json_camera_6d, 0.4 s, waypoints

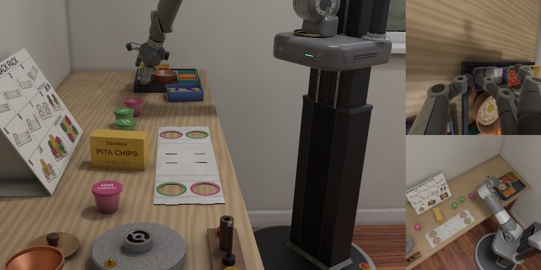R -237 -226 1917, -32 67 67, -3 -71 70, 1, tips 0 -13 176, 30 95 176, 0 11 178, -30 95 176. Base. Camera 521, 2 -94 -35
{"arm": {"position": [-0.237, -0.226, 1.917], "rotation": [-0.947, -0.203, -0.248, -0.033, -0.710, 0.704], "gripper": 0.001, "thumb": [0.000, -0.013, 0.176], "index": [0.030, 0.095, 0.176], "middle": [0.000, 0.011, 0.178], "ring": [-0.030, 0.095, 0.176]}, "base": [0.000, 0.000, 0.000]}

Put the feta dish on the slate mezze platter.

{"arm": {"position": [-0.237, -0.226, 1.917], "rotation": [-0.947, -0.202, -0.249, -0.032, -0.711, 0.702], "gripper": 0.015, "thumb": [0.000, -0.020, 0.176], "index": [0.030, 0.111, 0.167], "middle": [0.000, 0.018, 0.178], "ring": [-0.030, 0.112, 0.167]}, "base": [0.000, 0.000, 0.000]}
